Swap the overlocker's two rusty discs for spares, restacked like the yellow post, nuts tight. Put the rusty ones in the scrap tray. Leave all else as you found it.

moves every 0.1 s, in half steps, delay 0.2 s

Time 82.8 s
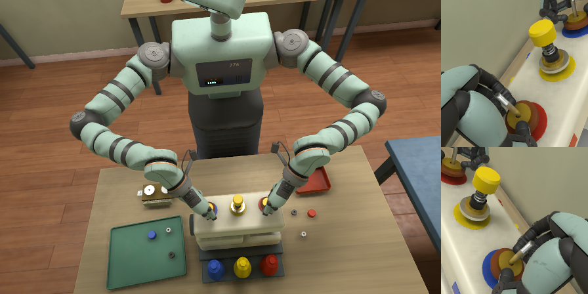C556 R481669312521597514555501416012t514521590i515555591m506537560e396634365 L523669315478597512545500589012t514479591i514445592m505464560e600639377

hold
Rm500500497 Lm500500497
hold
hold
Rm500500498 Lm500500498
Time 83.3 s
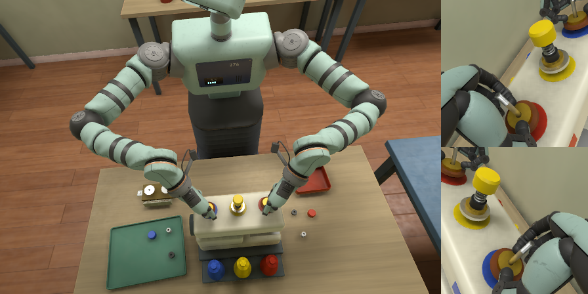C556 R481669312521597514555501416012t514521591i515555592m506536556e396634365 L523669315478597512545500589012t514478591i515445592m505464556e600639377

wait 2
Rm500501499 Lt501491496m500499499
L500496502
R500494502 L500492502
R500490502 L498490502
R500486504 L500484504
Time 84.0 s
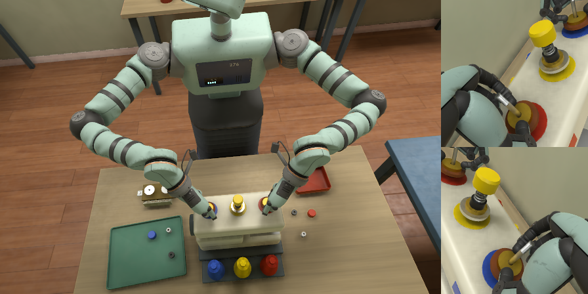C556 R481669312521597514555501416012t514521591i515555592m506537553e396634365 L523669315478597512545500589012t514478591i515444592m505463553e600639377

R500480504 L500478504
R500474504 L500472502
R500468502 L500468502
R500466502 L500466504
R498466504 L500464504
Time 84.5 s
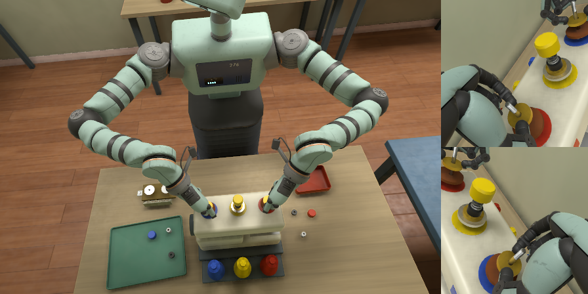C556 R481665312521597514555501416012t514521591i515555593m506537553e396632365 L523664315478597512545500589012t514478591i515444592m505463553e600637376

R500466504 L500466502
R500466502 L498464502
R498464502 L504464504
R494458500 L512466506
R482466492 L532480512
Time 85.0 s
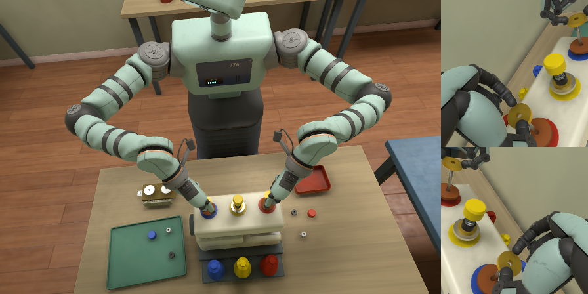C556 R480655312521597514555500416012t515522591i515555593m506537553e396626364 L523654315478597512545500589012t515478591i515444592m505463553e599631376

R466482480 L558502522
R448506470 L576530526
R434532464 L578554526
R428554460 L568574524
R430566462 L556586520
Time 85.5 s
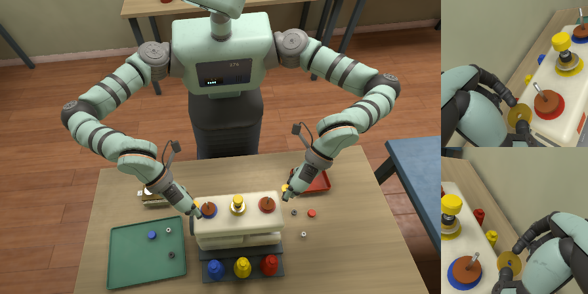C556 R469654305521597514555501417012t515522591i515555593m506537553e393627367 L539659320477597511545500589012t515478591i515444592m505463553e611633387

R436574466 L546594516
R444580470 L536598514
R450584474 L528602512
R456588476 L520604508
R464594480e510546500 L512600506
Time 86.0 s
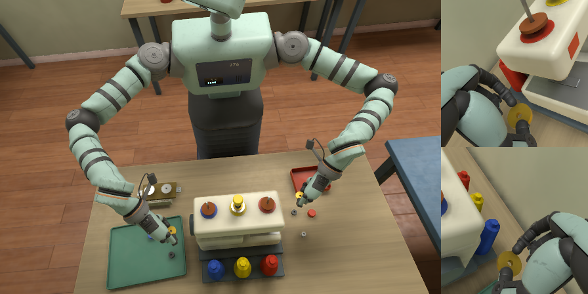C556 R452676296521597514555500417012t515522591i515555593m506537553e389639370 L551686324477597512545500589012t515478591i515444592m505463553e617645398

R472598486 L508596504
R478594490 L504584504
R486590494 L500566504
R494578500 L500550504
R498560502 L500540502
